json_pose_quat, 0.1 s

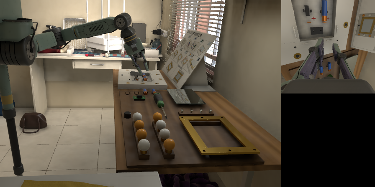R 707 275 90, 43 1 -90, 90 2 43, 23. Base. Camera 612 -876 366, 7 94 -33, 100 -6 5
{"arm": {"position": [0.707, 0.275, 0.090], "rotation": [0.152, 0.681, 0.699, 0.158], "gripper": 0.023}, "base": [0.000, 0.000, 0.000]}

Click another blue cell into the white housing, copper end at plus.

{"arm": {"position": [0.702, 0.219, 0.090], "rotation": [0.150, 0.677, 0.703, 0.157]}}
